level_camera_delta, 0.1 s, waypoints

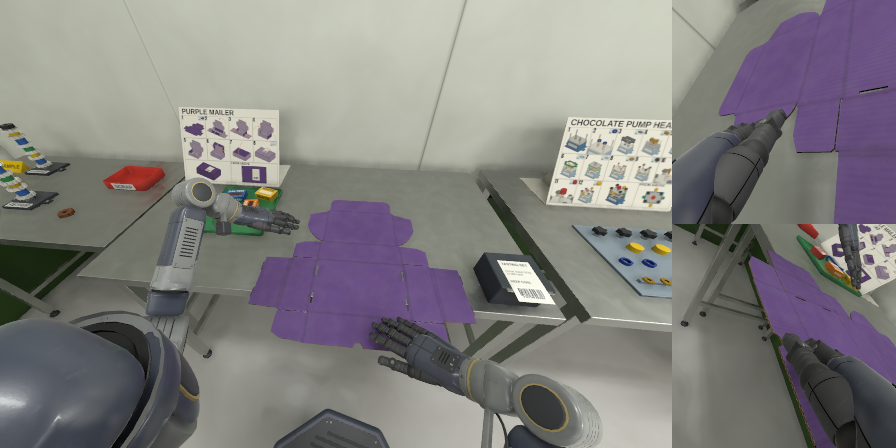R 154 539 134, -10 99 10, -71 -14 69, 30, tips 56 104 74, 27 144 97, 4 153 102, -18 145 97, -40 121 87. L -204 492 457, 2 100 1, -85 2 -53, 28, tips 56 -104 75, 26 -140 101, 4 -153 102, -17 -145 97, -40 -122 87. Base. Head 17 43. Camera 1336, 0 68 73, 100 0 0

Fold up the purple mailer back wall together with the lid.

R499503497499499500499t500500500i500500500m500500500r500499501l500502498 L486496553499518503501t500500501i500496495m500501500r500500500l500498498 B500501500
